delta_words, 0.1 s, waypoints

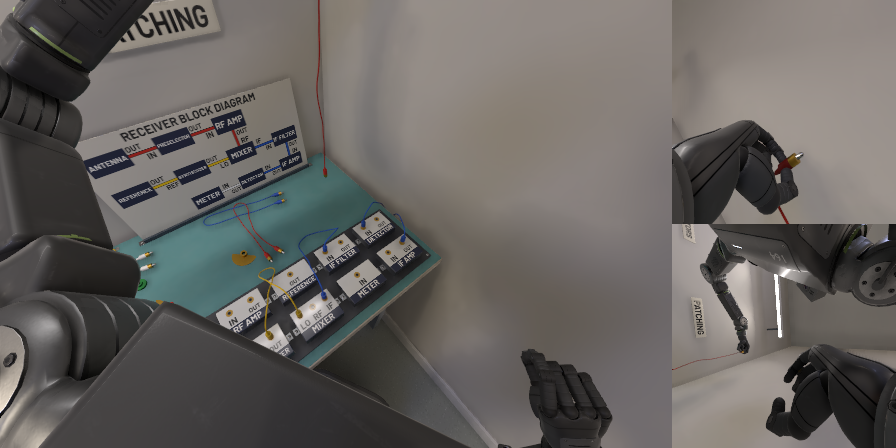R 259 363 63, -4 -8 100, -41 -91 -9, 12, tips 14 22 90, 14 57 91, 5 36 63, -8 34 55, -18 33 50. L -7 46 526, 64 64 42, -54 77 -34, 1, tips 14 -29 90, 16 -47 91, 5 -38 53, -8 -36 47, -18 -35 43. Base. Head 22 53. Camera 1450, 0 80 60, 100 0 0

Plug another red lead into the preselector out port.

R right 0 tipaway 0 open 1t500499500i500500500m500500500r500500499l500501498 L left 14 down 1 away 14 tipaway 0 close 1t502488494i503514491m500500500r500500500l500500500 B500500500
